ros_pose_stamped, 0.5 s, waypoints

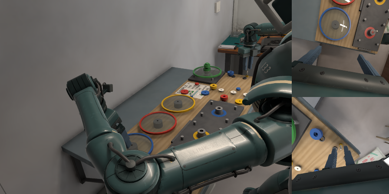R 331 -621 926, 1 1 -100, -56 -83 -1, 22. L 482 296 1032, 0 -28 -96, -100 0 0, 110. Base. Camera 17 674 1478, 56 -68 -48, -81 -58 -12
right_pose: {position: {x: 0.3312, y: -0.6209, z: 0.9258}, orientation: {x: -0.956, y: 0.293, z: -0.002, w: 0.004}}
right_gripper: {position: 0.0221}
left_pose: {position: {x: 0.4821, y: 0.2956, z: 1.0315}, orientation: {x: 0.700, y: -0.700, z: 0.099, w: 0.102}}
left_gripper: {position: 0.1100}
base: {forward: 0.0000, left: 0.0000, turn_left: 0.000}

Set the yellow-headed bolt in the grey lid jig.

right_pose: {position: {x: 0.3320, y: -0.6220, z: 0.9026}, orientation: {x: -0.957, y: 0.291, z: -0.003, w: 0.003}}
left_pose: {position: {x: 0.4822, y: 0.2957, z: 1.0312}, orientation: {x: 0.700, y: -0.700, z: 0.098, w: 0.102}}
base: {forward: -0.0005, left: -0.0003, turn_left: 0.000}
